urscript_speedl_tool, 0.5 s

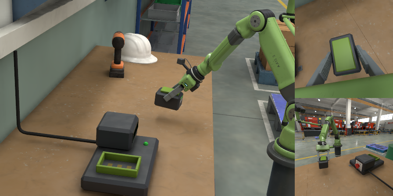R 134 631 1616, -64 72 25, 32 -5 95, 68. Camera 744, 3 37 93, 100 -7 0

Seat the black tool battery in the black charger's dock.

speedl(in_tool([0.018, -0.032, -0.016, 0.01, 0.02, -0.03]), a=5)
rq_move(113)
